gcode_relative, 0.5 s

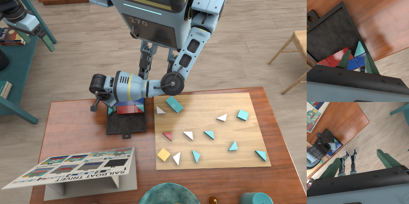R 461 -294 408, 0 0 -100, 0 -100 0, 110. L 472 -64 58, 1 1 -100, -23 -97 -2, 42. Camera 748 328 918, -40 -20 -89, -41 91 -2

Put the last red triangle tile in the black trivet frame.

T2 G91 G1 X2.4 Y82.1 Z19.5 A-0.3 B-0.3 C20.0 S42.4
